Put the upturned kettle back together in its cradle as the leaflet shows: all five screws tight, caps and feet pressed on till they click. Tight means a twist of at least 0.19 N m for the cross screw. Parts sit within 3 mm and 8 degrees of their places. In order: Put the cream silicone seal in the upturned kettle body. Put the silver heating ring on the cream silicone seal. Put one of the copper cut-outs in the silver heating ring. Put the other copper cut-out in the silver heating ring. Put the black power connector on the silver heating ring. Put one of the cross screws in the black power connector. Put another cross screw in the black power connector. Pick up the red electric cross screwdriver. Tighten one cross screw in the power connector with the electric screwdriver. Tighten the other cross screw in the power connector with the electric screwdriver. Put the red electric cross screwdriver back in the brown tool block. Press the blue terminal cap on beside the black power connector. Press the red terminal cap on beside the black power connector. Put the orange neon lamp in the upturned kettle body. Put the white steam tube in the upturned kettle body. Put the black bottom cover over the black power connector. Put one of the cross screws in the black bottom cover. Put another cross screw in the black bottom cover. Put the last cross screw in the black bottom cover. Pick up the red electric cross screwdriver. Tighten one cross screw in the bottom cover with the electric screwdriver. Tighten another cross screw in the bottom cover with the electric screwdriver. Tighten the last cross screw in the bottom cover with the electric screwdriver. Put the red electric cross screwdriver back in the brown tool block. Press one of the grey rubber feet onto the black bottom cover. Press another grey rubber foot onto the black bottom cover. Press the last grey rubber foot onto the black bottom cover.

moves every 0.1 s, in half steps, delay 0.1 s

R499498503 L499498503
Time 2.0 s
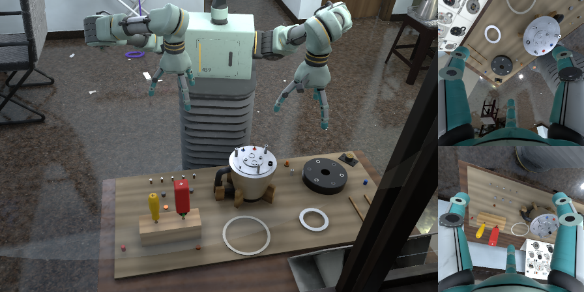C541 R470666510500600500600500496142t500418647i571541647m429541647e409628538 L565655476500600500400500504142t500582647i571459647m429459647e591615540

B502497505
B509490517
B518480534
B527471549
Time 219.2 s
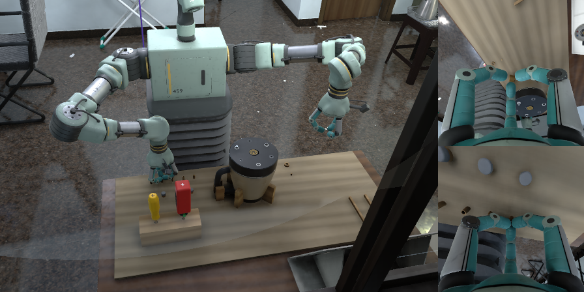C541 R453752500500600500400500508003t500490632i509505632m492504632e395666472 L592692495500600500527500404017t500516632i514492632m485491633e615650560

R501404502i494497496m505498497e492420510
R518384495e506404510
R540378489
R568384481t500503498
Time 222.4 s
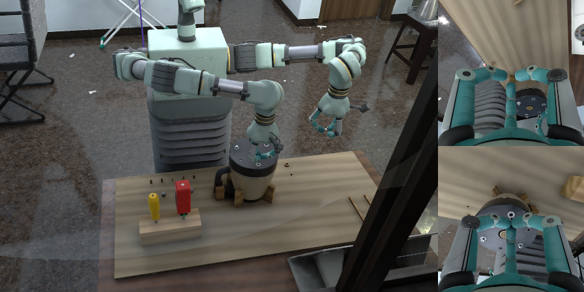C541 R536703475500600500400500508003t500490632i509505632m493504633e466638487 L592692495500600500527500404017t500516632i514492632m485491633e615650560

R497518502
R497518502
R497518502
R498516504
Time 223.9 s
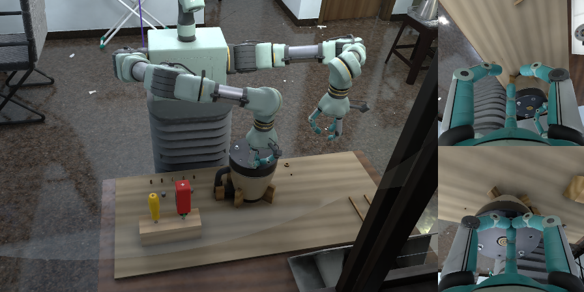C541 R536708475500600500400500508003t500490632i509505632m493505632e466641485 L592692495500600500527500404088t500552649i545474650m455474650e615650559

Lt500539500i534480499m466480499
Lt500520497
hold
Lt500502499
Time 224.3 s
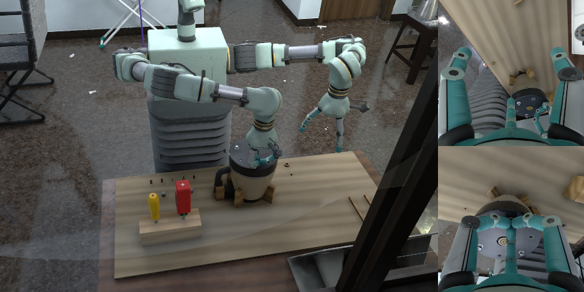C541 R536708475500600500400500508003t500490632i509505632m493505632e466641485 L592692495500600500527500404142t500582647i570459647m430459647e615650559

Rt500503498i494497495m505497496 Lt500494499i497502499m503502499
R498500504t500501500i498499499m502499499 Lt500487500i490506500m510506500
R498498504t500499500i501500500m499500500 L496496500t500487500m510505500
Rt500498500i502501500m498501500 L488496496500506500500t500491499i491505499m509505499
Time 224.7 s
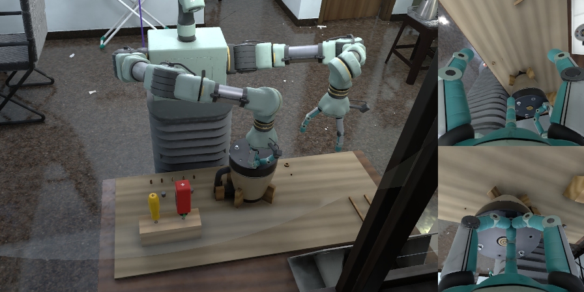C541 R536708475500600500400500508004t500490632i509505632m492505632e466641485 L592692495500600500527500404123t500569647i561465647m439465647e615650559

R497494502t500496500i503502500m497502500 L476496492500514500500t500494499i498501499m503502499
R497476502t500495500i504503500m495503500 L457498485500526500500t500497500i497502500m503502500
R490456504t500495500m495503500 L442498480500538500500t500505501i497502501m503502501
R461444506 L429498474500546500500t500501501i491505501m509505501
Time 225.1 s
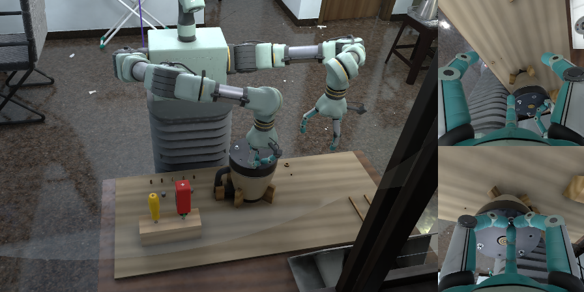C541 R536705475500600500400500508015t500484632i513508632m487508632e466640486 L586692493500600500513500401115t500568647i556468647m444468647e614649556

R424444510 L422496471500550500500t500499500i501500500m500500499
R386454515 L420496470498550501500t500495500i497502500m503502500e475478445
R361464517 L419498469498552501500t500498499i502499499m497498499
R349474520 L420498470498552501500t500498500i497502500m503502501
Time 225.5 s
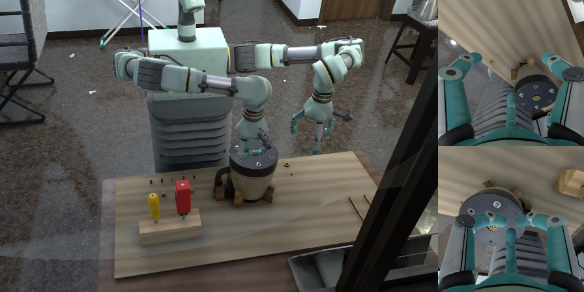C541 R520698477500600500400501508016t500483632i514508632m486508632e452632482 L574692487500600500486500401109t500564647i554469647m446469647e611645548

R345478520i501500500 L421498469500552500500t500500499i502499500m498499500
R346482522 L421498469500552500500i502499500
R345484520 L421498469500550500500t500501500
R345486520 L421498469498550501500i501499499
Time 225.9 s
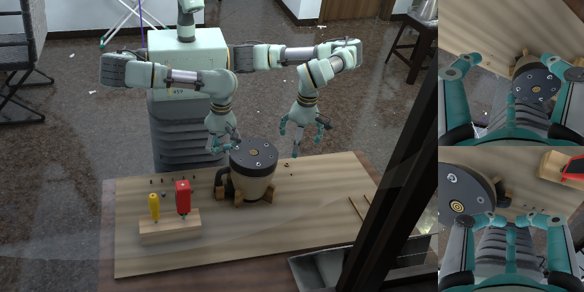C541 R496696479501600499400501508017t500483632i514508632m486508632e429628478 L563692482500600500459501409111t500564646i555468647m445468647e606642538

R345486520 L420498470498550501500
R345486520 L419498469498552501500
R345486520 L419498469500552500500
R345488520 L421498469500552500500
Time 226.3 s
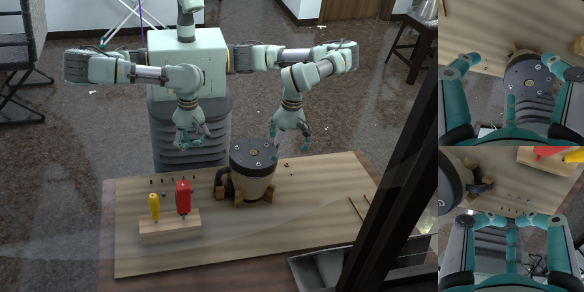C541 R475694481501600499400501508017t500483632i514508632m486508632e405626480 L552692477500600500438500421112t500565647i555468646m445468647e599640529

R345488520 L421500469500552500500
R347490521 L421498469500552500500
R349490520 L420500470500552500500
R363490518 L421500469498552501500
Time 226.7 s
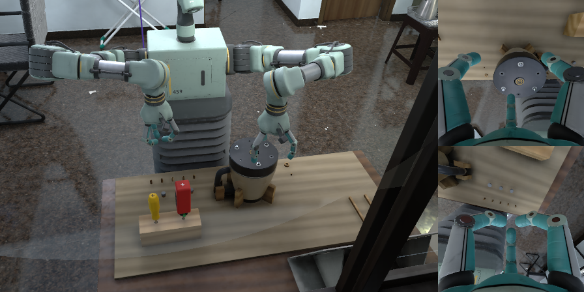C541 R451693483501600500400501508017t500483632i514508632m486508632e381628488 L540692472500600500419501442112t500565647i556468646m445468647e591638519

R380490517 L421500469498552501500
R409492513 L421500469499552503500
R435494510 L421500469500552500500
R462496507 L423500468500550500500
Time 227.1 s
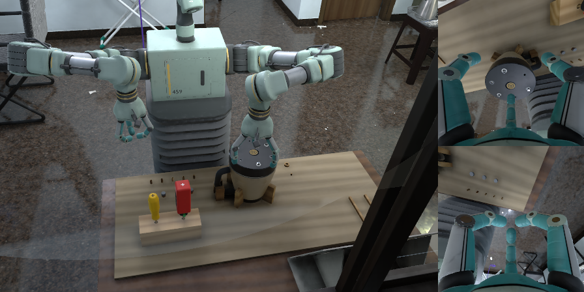C541 R435692485501600500400501508017t500483632i514508632m486508632e365631497 L528693467500600500406500466112t500564647i556468646m445468647e582637511

L424500470500550500500
L424500470498550501500
L424500470498552501500
L424502470498552501500
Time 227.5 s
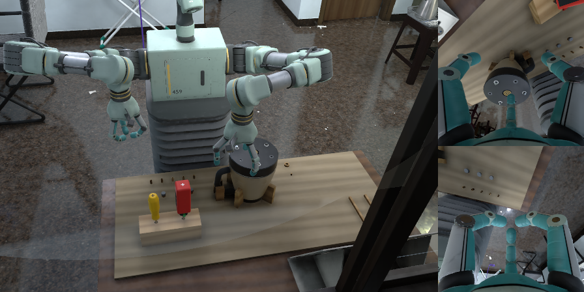C541 R432692485500600500400500508017t500483632i514508632m486508632e363631499 L516693461500600500400500493112t500564647i556468646m445468647e572636504

L424502470500552500500
L422502471500552500500
L422502471500552500500
L422502471498552501500
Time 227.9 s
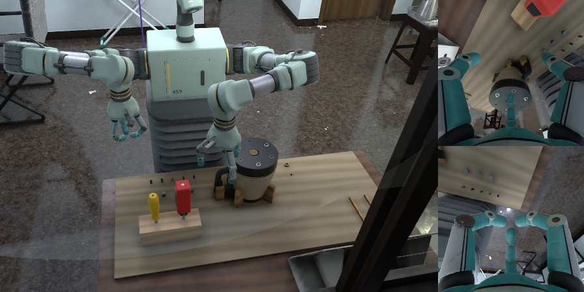C541 R432692485500600500400500508017t500483632i514508632m486508632e363631499 L504694456501600501402501521112t500564647i556468646m445468647e560635498

L424502470499552503500
L424502470499552503500
L426502469498550501500
L424504470498550501500
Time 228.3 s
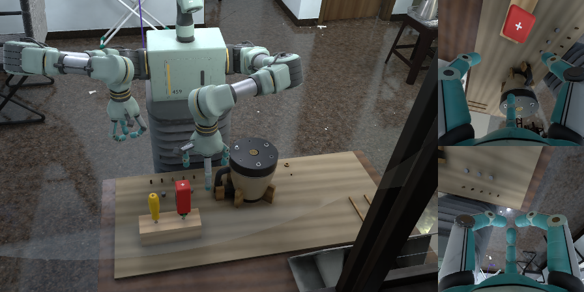C541 R432692485500600500400500508017t500483632i514508632m486508632e363631499 L490694450500600501414500550112t500564647i556468646m445468647e547635494

L427506471498550501500
L435506475500546500500
L444508479500540500500
L457508485498530501500
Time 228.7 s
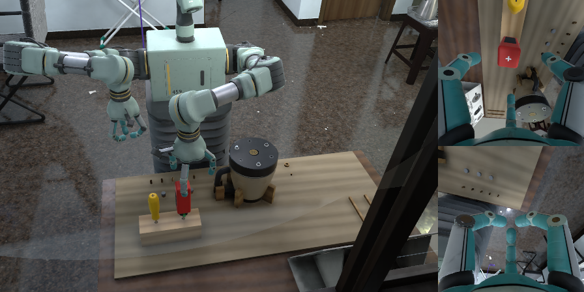C541 R432692485500600500400500508017t500483632i514508632m486508632e363631499 L481696445500600501427500568112t500564647i556468646m445468647e534637492

L469508489498522501500
L482504495
hold
hold
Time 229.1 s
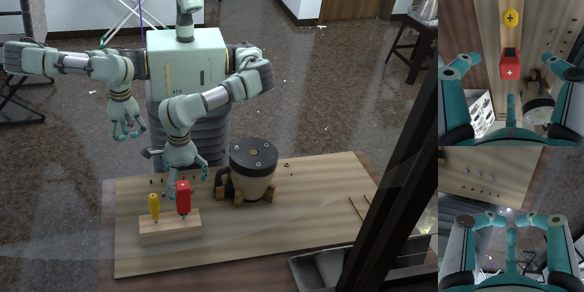C541 R432692485500600500400500508017t500483632i514508632m486508632e364631499 L477697444500600500434500575112t500564647i556468646m445468647e529638491

hold
L502498503
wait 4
R504498502 L506498506
R505496504 L508498505
hold
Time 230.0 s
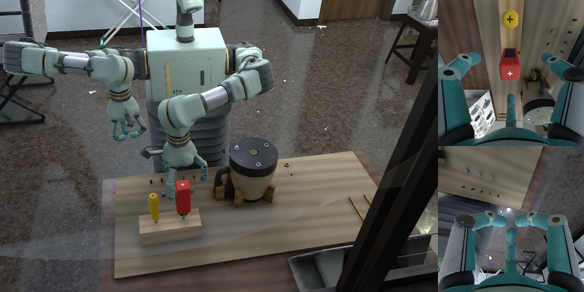C541 R432692485500600500400500508017t500483632i514508632m486508632e364631498 L477697444500600500434500575112t500564647i556468646m445468647e530638491

hold
hold
L502498503
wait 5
L502516503t500494500i495503500m504502500
L504540502500498500500t500487500i489506500m510506500
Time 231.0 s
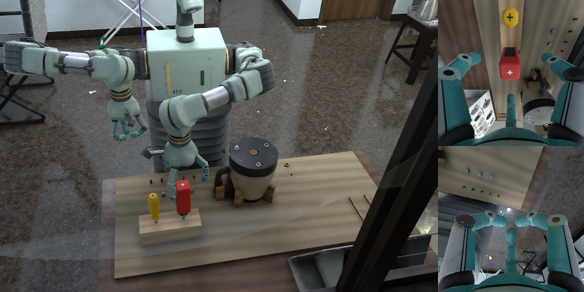C541 R432691485500600500400500508017t500483632i514508632m486508632e364631498 L477697444500600500434500575110t500563647i555468646m446469647e530638491

L504574502i489506500
L504598502t500493500i489506500m510506500
L502606503t500496500i489506500m510506500
L502602503t500497500i490506500m510506500
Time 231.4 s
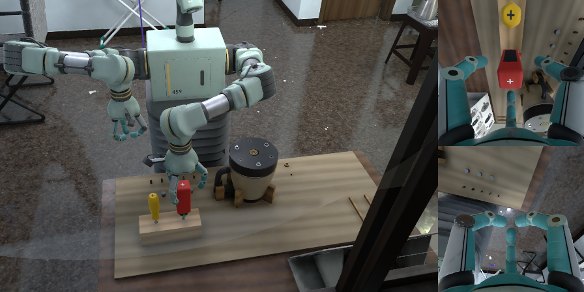C541 R432691485500600500400500508017t500483632i514508632m486508632e364631498 L478708444500600500433500574084t500552647i542475646m456475647e532646489

L502582503t500495500i490506500m510506500
R502498503 L502560503t500489500i490506500m511506500
L502534503t500488500i490506500m511506500
Lt500488500i490506500m511506500
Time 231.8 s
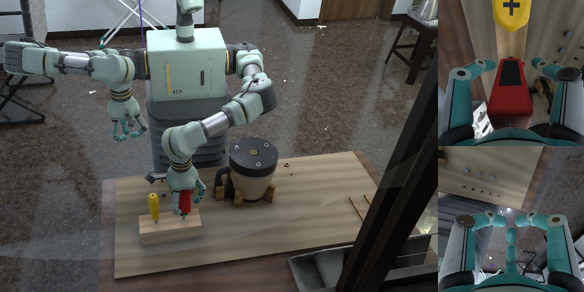C541 R432692485500600500400500508017t500483632i514508632m486508632e364631498 L478721444500600500433500574059t500543647i530482647m469482647e533653487

Lt500488500i494504500m507504500
Lt500488500i503499500m505503500
Lt500494498i492505497m508505497
Lt500483492i474516486m524515486
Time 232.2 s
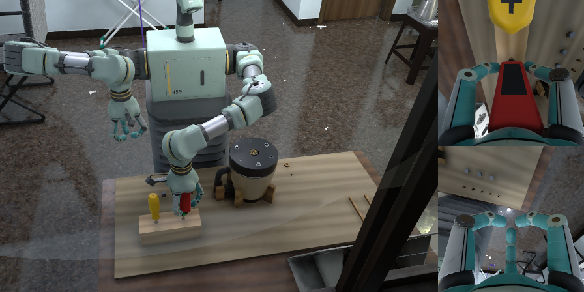C541 R432692485500600500400500508017t500483632i514508632m486508632e364631498 L478722444500600500433500574044t500532648i527484647m477485647e533653487

Lt500471485i460524473m536522473
Lt500466482i459524469m539522469
Lt500467483i461524470m538521471
Lm538520471
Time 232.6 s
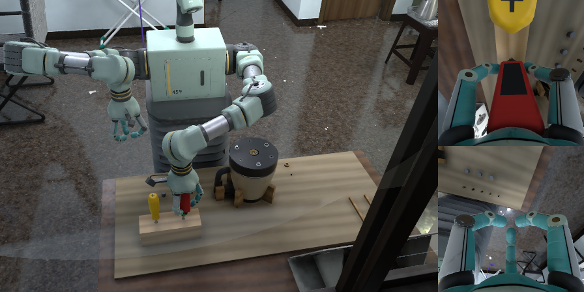C541 R432692485500600500400500508017t500483632i514508632m486508632e364631498 L478723444500600500433500574038t500531646i523485646m479488646e533654487

hold
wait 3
L499494503
hold
hold
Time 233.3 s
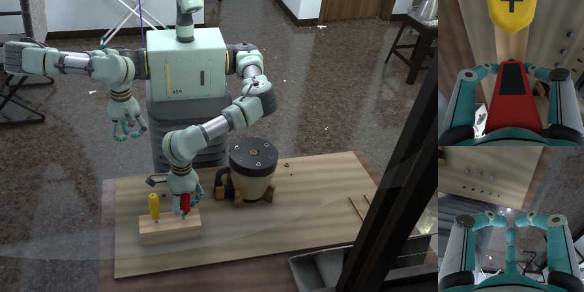C541 R432692485500600500400500508017t500483632i514508632m486508632e364631498 L478723443500600500433500574038t500531646i523485646m479488646e533654487

hold
L502474503i462526470m538520471
L502450503
L502412503
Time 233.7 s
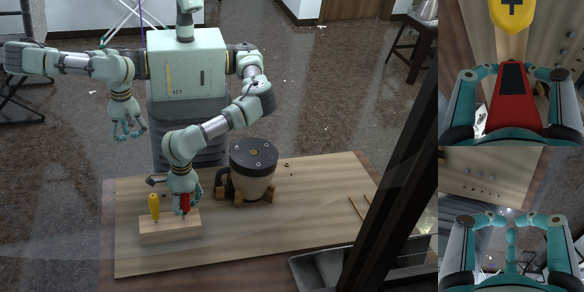C541 R432692485500600500400500508017t500483632i514508632m486508632e364631498 L478719443500600500433500574038t500531646i523485646m479488645e533652487

L503382505
L509360506
L520354513
L548368527
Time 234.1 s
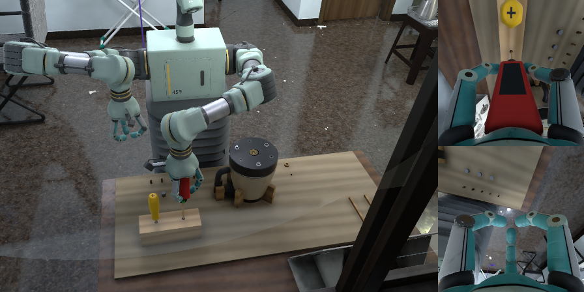C541 R432692485500600500400500508017t500483632i514508632m486508632e364631498 L479699444500600500433500574038t500531646i523486646m480488645e532640490

L579386542e574434531
L605406554m538519472
L621420561
L626430565
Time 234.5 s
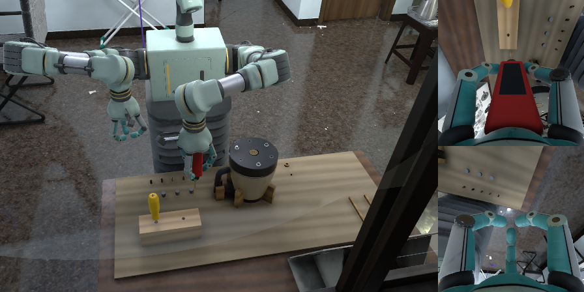C541 R433692485500600500400500508017t500483632i514508632m486508632e364631498 L494685452500600500433500574038t500531646i523486646m480488645e546630496

L627436566
L628440568503500501500
L629444570
L631450569
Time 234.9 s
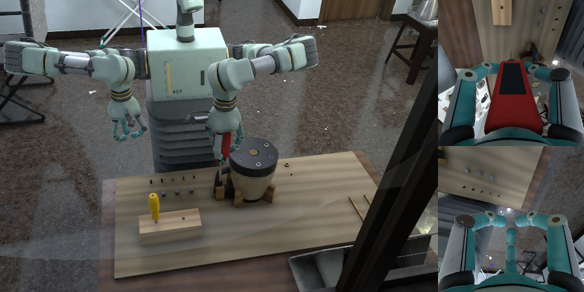C541 R432692485500600500400500508017t500483632i514508632m486508632e364631498 L511677461500600500433500574038t500531646i523486646m480488645e565624507

L630454567
L619462562
L604470555
L579482542i462527469m538519472
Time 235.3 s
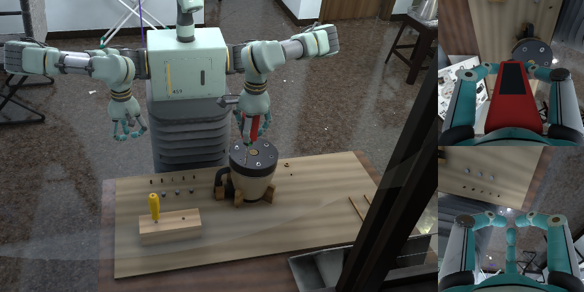C541 R433692485500600500400500508017t500483632i514508632m486508632e364631498 L532671472499600501433499574038t500531646i523486646m480488645e581622519

L555494531
L532498517
L516500511502500499500
hold
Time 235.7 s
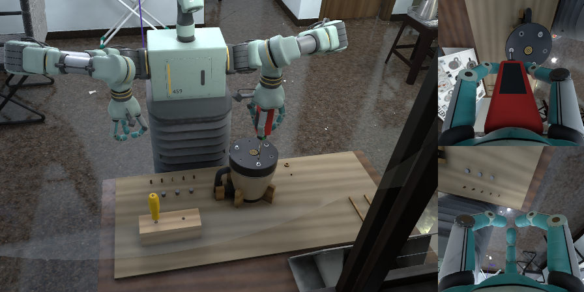C541 R433692485500600500400500508017t500483632i514508632m486508632e364631498 L537671475499600501433499574038t500531646i524486646m481487645e586622524

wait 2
Li461525470m536519473
hold
Li460525469
hold
Li460526468
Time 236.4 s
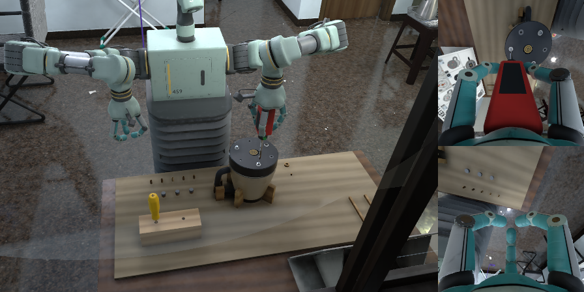C541 R433692485500600500400500508017t500483632i514508632m486508632e364631498 L537671475500600502433499574038t500531646i524486646m481487645e586622525

hold
hold
hold
hold
L498496501
Lm535519474
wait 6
L498504504
L497518502
L497526502
L498522501t501468483m535519475
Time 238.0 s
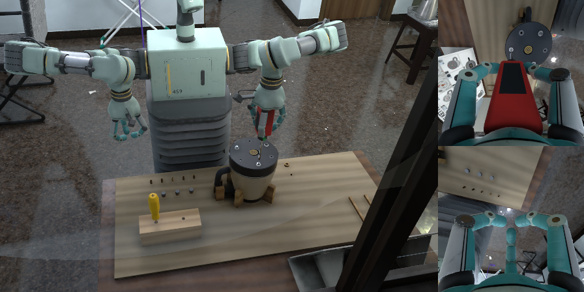C541 R433692485500600500400500508017t500483632i514508632m486508632e364631498 L537673474500600501433499574038t500531646i524486646m481487645e586623524

L499514503
L499508503
L498506504
L499506503
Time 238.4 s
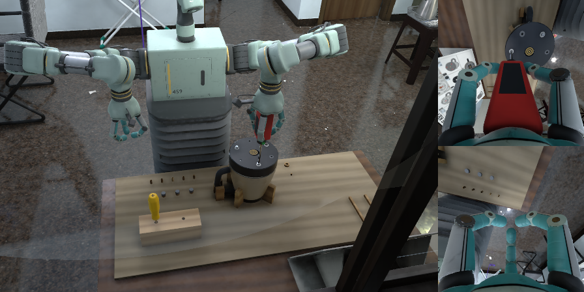C541 R433692485500600500400500508017t500483632i514508632m486508632e364631498 L537675474500600501433499574038t500531645i524486646m481487645e587624523

hold
Lt501468484i460525468m534519476
hold
Lt501468484i459526467
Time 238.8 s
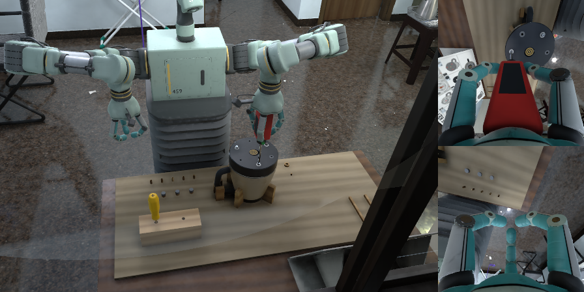C541 R433692485500600500400500508017t500483632i514508632m486508632e364631498 L537675474500600501433499574038t500531645i524486646m480488645e587624523

hold
L499506503
hold
hold
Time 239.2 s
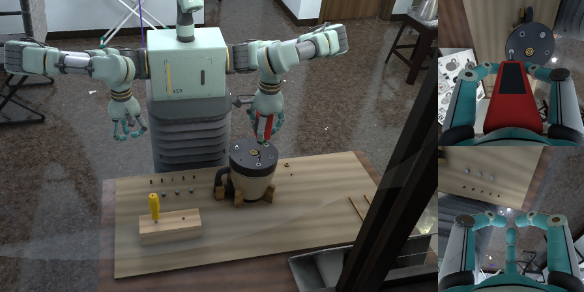C541 R433692485500600500400500508017t500483632i514508632m486508632e364631498 L537676474500600501433499574038t500531645i524486646m480488645e587624523

hold
hold
L502506503t501468484i459526466m534518477
hold
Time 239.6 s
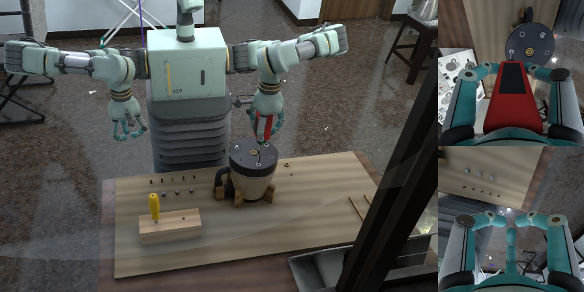C541 R433692485500600500400500508017t500483632i514508632m486508632e364631498 L537676474500600501433499574038t500531645i524486646m480488645e587624523

hold
hold
hold
L499506503
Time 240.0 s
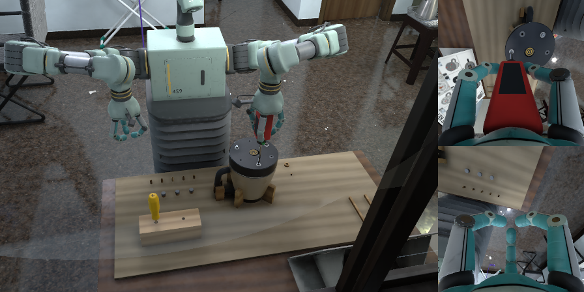C541 R433692485500600500400500508017t500483632i514508632m486508632e364631498 L537676474500600501433499574038t500531645i523486646m480488645e587625523

hold
hold
hold
hold
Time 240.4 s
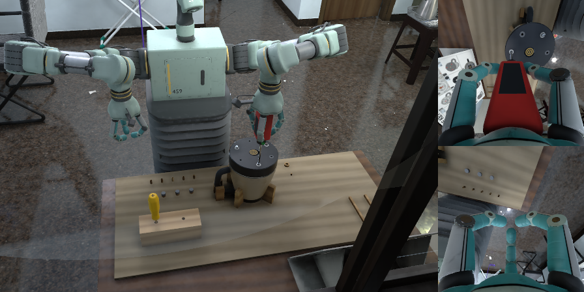C541 R433692485500600500400500508017t500483632i514508632m486508632e364631498 L537676474500600501433499574038t500531645i523486646m480488645e587625523

Lt501468484m533517478
L502506503
hold
hold
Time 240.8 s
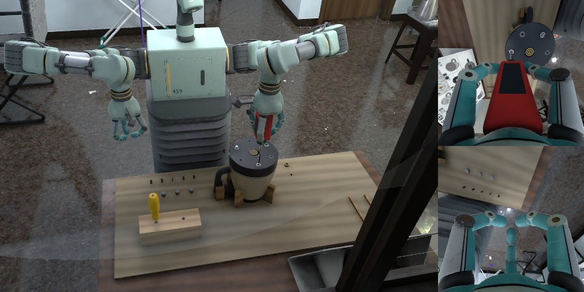C541 R433692485500600500400500508017t500483632i514508632m486508632e364631498 L537676474500600501433499574038t500531645i523486646m480488645e587625523

hold
L499506503
hold
hold
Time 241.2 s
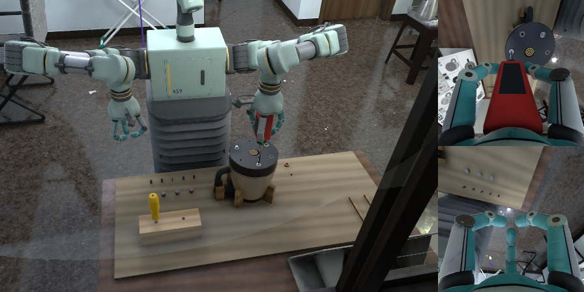C541 R433692485500600500400500508017t500483632i514508632m486508632e364631498 L537676474500600501433499574038t500531645i523486646m480488645e587625523

hold
L501508502
hold
L502506503
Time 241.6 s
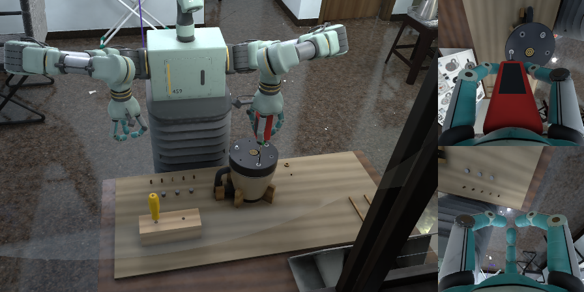C541 R433692485500600500400500508017t500483632i514508632m486508632e364631498 L537676474500600501433499574038t500531645i523486646m480488645e587625523

Lt501468484m532517479
hold
L499506503
L499506503
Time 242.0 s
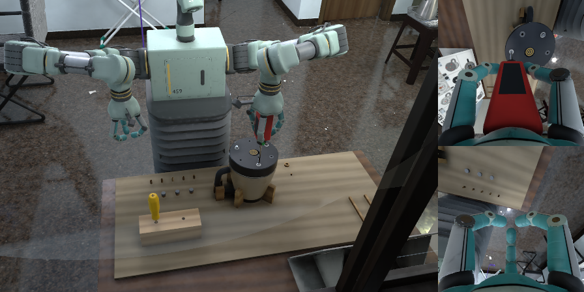C541 R433692485500600500400500508017t500483632i514508632m486508632e364631498 L537676474500600501433499574038t500531645i523486646m480488645e587625523

hold
hold
hold
hold
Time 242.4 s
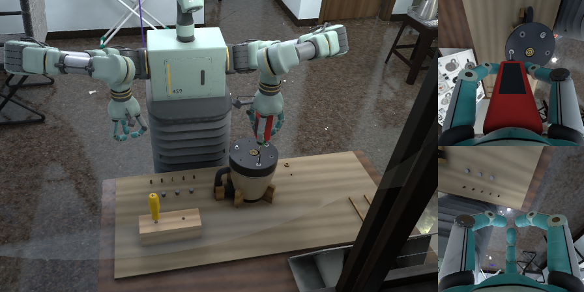C541 R433692485500600500400500508017t500483632i514508632m486508632e364631498 L537676474500600501433499574038t500531645i523486646m480488645e587625523

hold
hold
L500506504
Lt501468484i459527465m532516480
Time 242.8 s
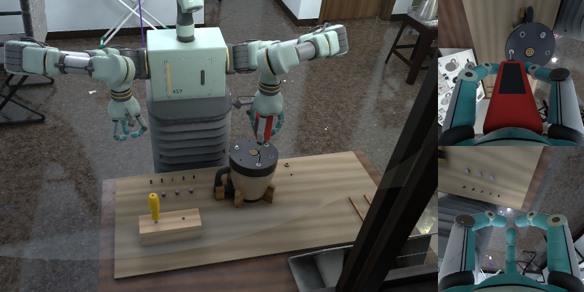C541 R433692485500600500400500508017t500483632i514508632m486508632e364631498 L537676474500600501433499574038t500531645i523486646m480488645e587625523

hold
L501506502
Lt501468484i460526466
hold
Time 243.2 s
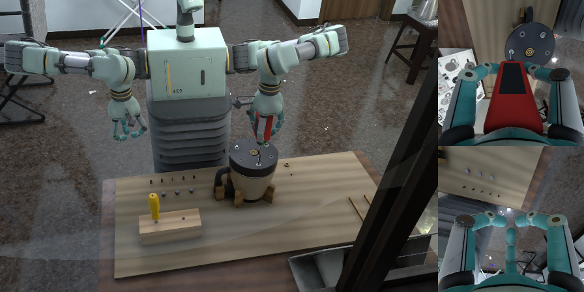C541 R433692485500600500400500508017t500483632i514508632m486508632e364631498 L537676474500600501433499574038t500531645i523486646m480488645e587625523

hold
Lt501468484i460528465
L500506504
hold
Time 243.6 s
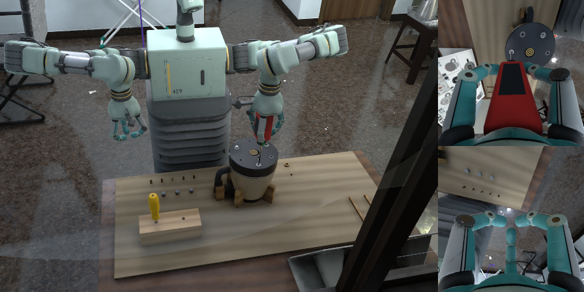C541 R433692485500600500400500508017t500483632i514508632m486508632e364631498 L537676474500600501433499574038t500531645i522485645m479489645e587625523

Lt501468484m534513481
hold
L502506503t501468484i465532465m538510480
Lt501469484i469535465m541505479
